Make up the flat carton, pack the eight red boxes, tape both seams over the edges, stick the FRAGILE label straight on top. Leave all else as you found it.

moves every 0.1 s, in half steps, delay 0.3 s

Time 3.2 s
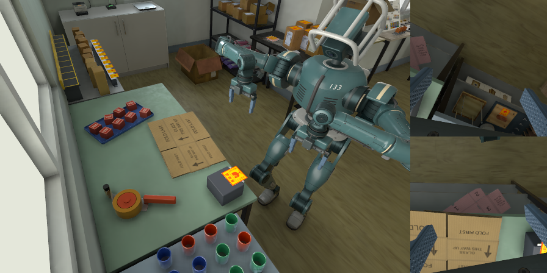C541 R544662486501600500569499428110e526618558 L598669409500600500569501427110e663629375

hold
B500499500
B501496501
B502492502
B503487502
B504483503
B505480504
B506477505
B506474505
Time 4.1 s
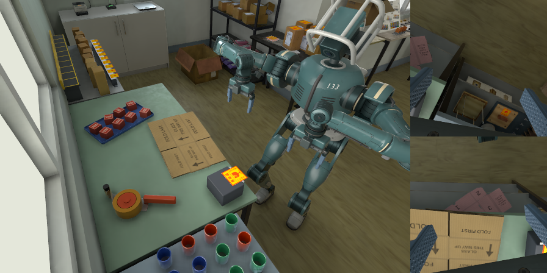C541 R542662487501600500569500428110e523618559 L596669411500600500569501427110e660629377

B507470506
B507468506
B508466507
B509465507
B509464507
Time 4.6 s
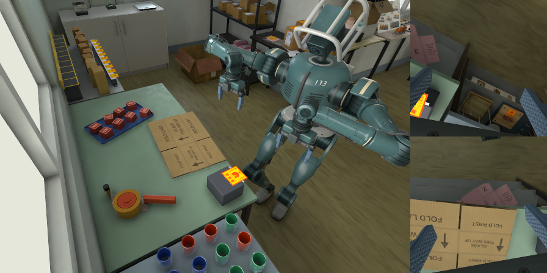C541 R529662494501600500571500429110e507618566 L585669418500600500570501429110e648629387

B509463507
B509463507
B509463507
B509463507
B508464507
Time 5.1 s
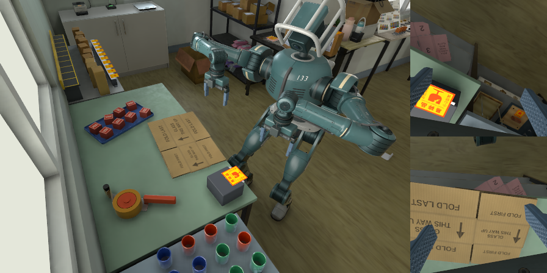C541 R513662501501600500572500431110e492618571 L571669427500600500572501431110e637629396

B508465507
B508468507
B507470506
B506473505
B506476505
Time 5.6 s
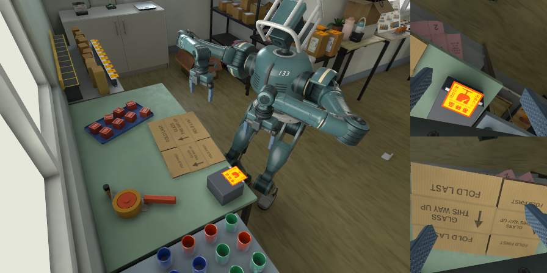C541 R494662509501600500575499433110e469618580 L554669437500600500574501433110e620629409

B505479504
B504482503
B503486503
B503491502
B502495501
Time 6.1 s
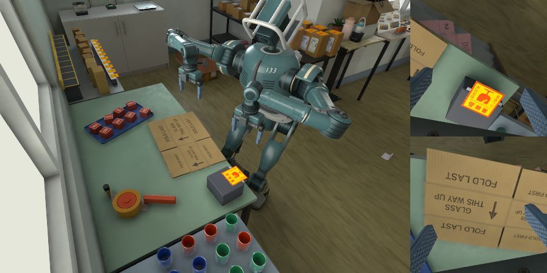C541 R483662514501600500576499435110e457618584 L544669443500600500575501434110e611629416

hold
hold
hold
hold
hold
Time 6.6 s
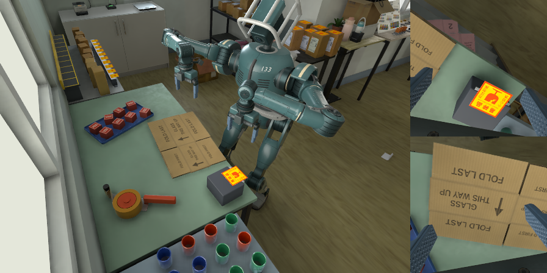C541 R479662515501600500576499435110e454618584 L541669444500600500576500435110e609629417

R489494523492504488460 L473512495501508502460
R477488546483510477460 L445524491503516501460
R466490560481514474460 L431526490503520501460
R461494563483518477460 L432524488501520502460
R459504563483524483460 L438524485501518502460
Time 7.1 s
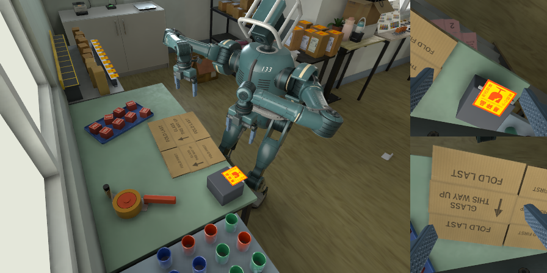C541 R478661518507600496574492433104e455620588 L537671443499600501573502432103e607630417

R454520566485528487460 L436524486504518503460
R451544560489528492460 L434526487502520504460
R455566550492528497467 L439530487501520502460
R464582537494524501500 L447538490502522504460
R472594524497520504500e542528538 L456548496504522503460
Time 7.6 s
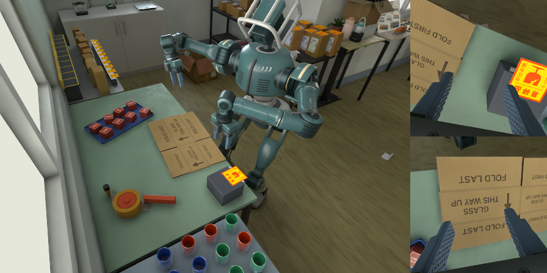C541 R465664536521595475553468422054e469636619 L517678439498600504558504418053e590634421

R482598513499514503500 L473556499503516501465
R489592505499508503500 L487560501501510502500
R496558502 L496538502499506503500
L500512500
R500500500
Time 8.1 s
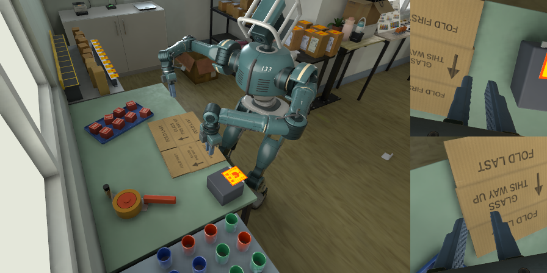C541 R458687542516594469540465415030e477642628 L507690437498600506544507410013e582639424

hold
R500506500 L499506498
R496540497 L496540495
R496576495501502502500 L492576493502500499500
R496588495 L492588493
R496582497 L495582494
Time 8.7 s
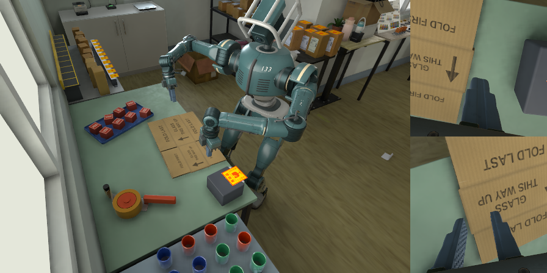C541 R458693542515594469540465415030e478641628 L507695437497600506542507410000e582644424

R497568499 L496566495
R500550500 L497550499
R500538500 L500538500
R500526500 L500528500
R500514500 L500514500
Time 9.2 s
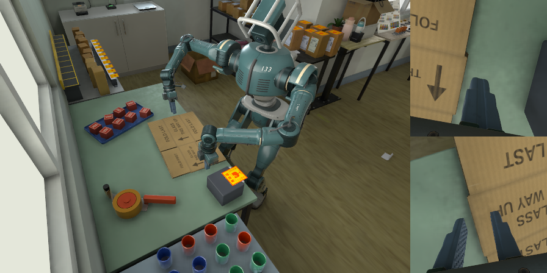C541 R457713541514594469539466415030e474640625 L505715435498600507542507410000e580652426

L500510500
hold
hold
R502498495 L498504505
R504490489 L496500511
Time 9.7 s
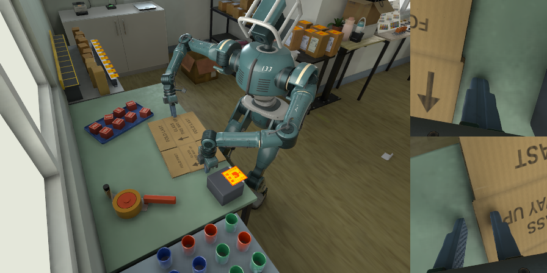C541 R457718541513594469539466414030e473639624 L505720435497600506542507410000e580654427

R508488483 L493500519
R509492482 L490500522
R509498481 L490498522
R507500481 L492498517
L492500517
hold
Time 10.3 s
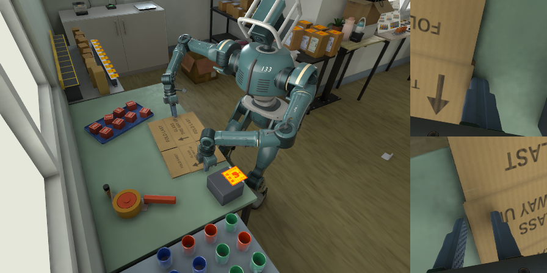C541 R459716538514594469539466414030e472639622 L504720438497600506542507410000e578654428

R507500486 L493500519
hold
hold
R508500483 L492500521
R508498483 L490500522
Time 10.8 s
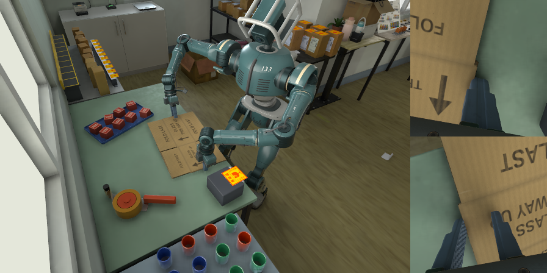C541 R459716537513595471539468414032e470639621 L504720438498600504543505410000e578654428

R508494483
R508486483
R509474482
R510462480
R510450478 L492500521
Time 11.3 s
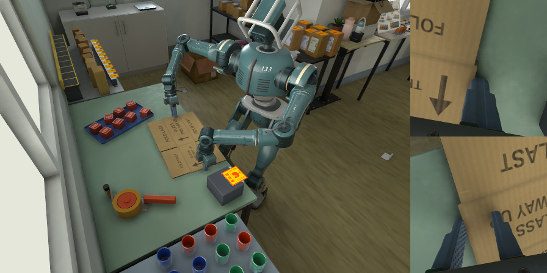C541 R459716537513595472539469413033e470639621 L504720438499600504543504410000e578654428

R510438475e506504504 L493500519
R504428467493498499500e496502495 L490500516
R498428463493496499500e487498486 L487500515506498504500
R498456472 L489500514
R502486486
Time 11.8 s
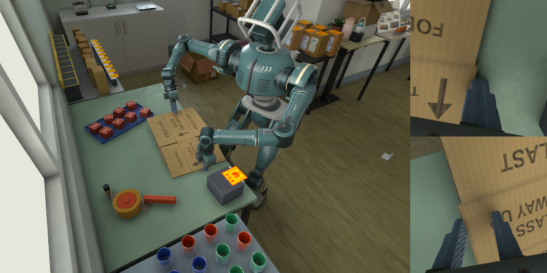C541 R459703535513595472540469414032e471639622 L504720438499600504543504410000e577654428

hold
hold
R484478476496496497500 L484500514504496503500
R464454457496490497500 L473500517504492503500
R452448445497486499500 L464498517503488501500
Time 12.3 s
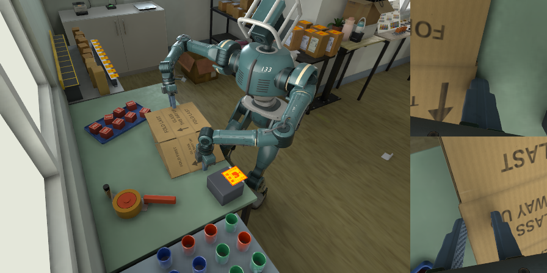C541 R459695532514595471541468415031e470639620 L503720439498600505544505410000e577654429

R449454442497486499500 L461498516503486501500
R445456440497484499500e461464432 L457496518504486503500
R445462440497484499500e464464428 L457496518504484503500
R456472448497488499500 L463496515510486507500
R471482461497490499500 L470494512516490510500
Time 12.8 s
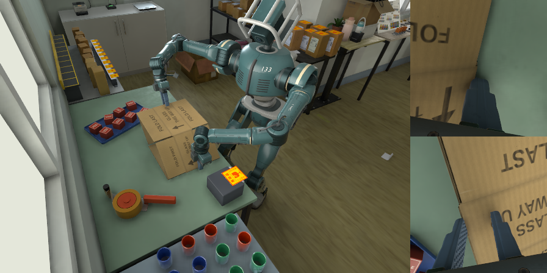C541 R449685522517595472548467419031e461634609 L497720440497600505551506414000e572655432

R478486466498490501500 L475494512518492514500
R480488467498492501500 L476494511518492514500
R482490466498492501500 L477494508518492516500
R485490467500492500500 L478496510518492516500
R487492468499492498500 L478496510518492514500
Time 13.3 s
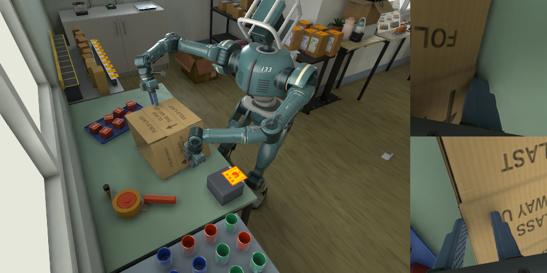C541 R437677509520594474558467425031e454627592 L488719443489598515561518423000e568657436

R489492468497494499500 L477496508518494514500
R493494470498494501500 L481496507516494515500
R497496470500494500500 L484498508516494515500
R501498469499494498500 L486496507516494515500
R502498471 L486498507516496515500
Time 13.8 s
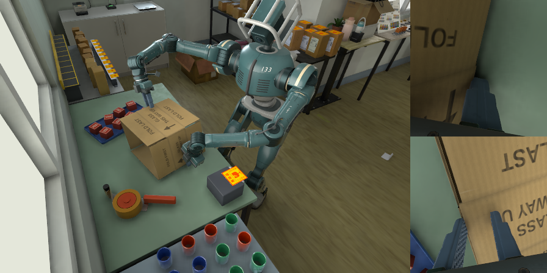C541 R434674500522594475563466430031e452625582 L482719445475592529562538431000e570661435

R507500472500496500500 L488498503516496515500
R511502473 L494500501516498515500
R516504473 L496498500516498515500
R515504475497498499500 L495498503515498513500
R509504487
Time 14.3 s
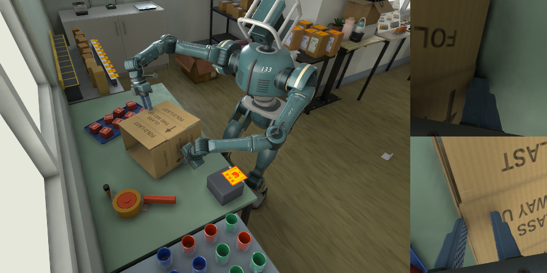C541 R434673493523594476566467433031e452624574 L479718446461583540559556441000e574666435

R505504496500500500500 L498500501504500503500
hold
R500502500
hold
R502504499 L515498499
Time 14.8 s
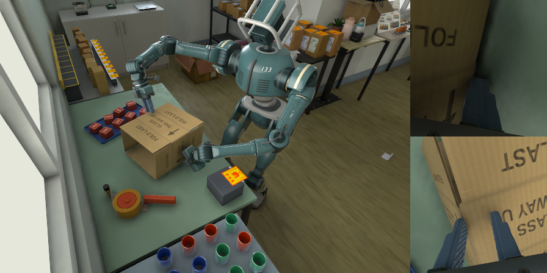C541 R437673489523594476566466433030e451624572 L478718446454576546554565446000e576669435

R503506496 L544494495
R506506495 L568492504
R507508492 L573490532
R509508491 L573484556
R509508491 L573482565
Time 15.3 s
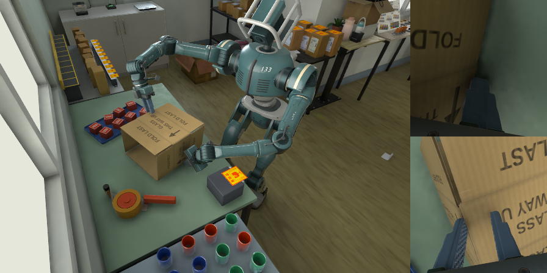C541 R437673488523594476566466433030e451624571 L484717446454576546554565446000e585670430

R509508491 L573484565
R509508491 L572482564
R507508492 L572480564
L572482564
L558486552
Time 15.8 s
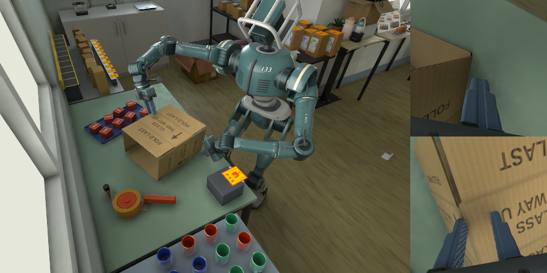C541 R440674486523594476566466433030e451624570 L502713461454576546554565446000e601670426

L528494527
L505500506
hold
hold
R522518476e500494482
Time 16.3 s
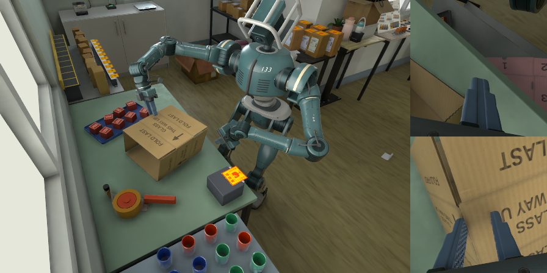C541 R441674485523594476566466433030e451624569 L518709475454576546554565446000e612670424

R544532453
R551544445 L499500498
R547548449
R539542460
R529532473
